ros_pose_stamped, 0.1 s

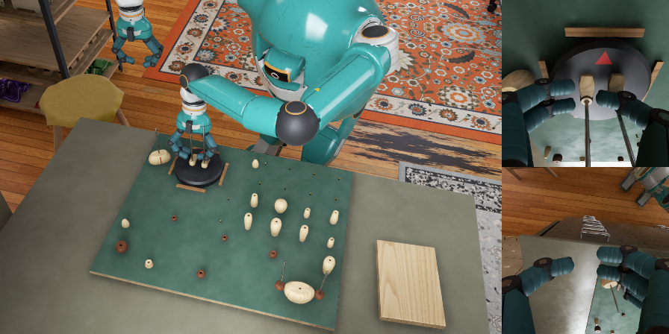R 422 -268 192, 0 0 -100, -64 76 0, 24, tips 0 -21 130, 12 20 130, -12 20 131. L 465 -17 43, 18 12 -98, -46 89 2, 21, tips 0 20 129, 12 -19 131, -12 -18 130. Base. Camera 1025 646 990, -51 -42 -75, -68 73 5
right_pose: {position: {x: 0.4217, y: -0.2684, z: 0.1924}, orientation: {x: 0.343, y: -0.939, z: 0.000, w: 0.002}}
right_gripper: {position: 0.0238}
right_thumb: {thumb_x: 0.0000, thumb_y: -0.0210, thumb_z: 0.1297}
right_index: {index_x: 0.0115, index_y: 0.0199, index_z: 0.1304}
right_middle: {middle_x: -0.0115, middle_y: 0.0199, middle_z: 0.1312}
left_pose: {position: {x: 0.4653, y: -0.0172, z: 0.0433}, orientation: {x: -0.237, y: 0.965, z: 0.035, w: 0.104}}
left_gripper: {position: 0.0214}
left_thumb: {thumb_x: 0.0000, thumb_y: 0.0200, thumb_z: 0.1294}
left_index: {index_x: 0.0115, index_y: -0.0188, index_z: 0.1308}
left_middle: {middle_x: -0.0115, middle_y: -0.0182, middle_z: 0.1302}
base: {forward: 0.0000, left: 0.0000, turn_left: 0.000}

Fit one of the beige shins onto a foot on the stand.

right_gripper: {position: 0.0240}
right_thumb: {thumb_x: 0.0000, thumb_y: -0.0216, thumb_z: 0.1297}
right_index: {index_x: 0.0115, index_y: 0.0200, index_z: 0.1303}
right_middle: {middle_x: -0.0115, middle_y: 0.0200, middle_z: 0.1311}
left_pose: {position: {x: 0.4653, y: -0.0172, z: 0.0503}, orientation: {x: -0.237, y: 0.965, z: 0.034, w: 0.105}}
left_thumb: {thumb_x: 0.0000, thumb_y: 0.0197, thumb_z: 0.1295}
left_index: {index_x: 0.0115, index_y: -0.0189, index_z: 0.1308}
left_middle: {middle_x: -0.0115, middle_y: -0.0183, middle_z: 0.1302}
